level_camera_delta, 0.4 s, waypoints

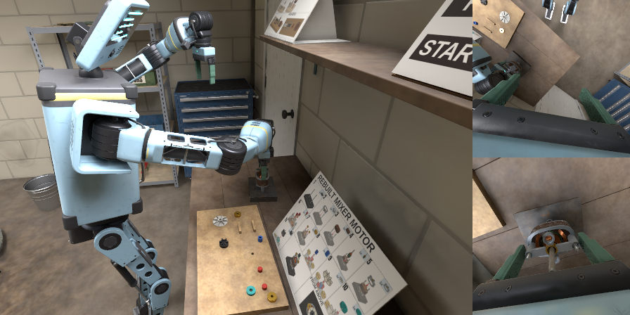R 103 616 996, 0 100 0, -1 0 100, 95. L -133 230 1106, 0 100 0, -54 0 84, 110. Base. Camera 1547, -1 48 88, 100 2 0

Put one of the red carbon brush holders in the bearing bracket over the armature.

R498423491500500500500 L500500500 B500500500
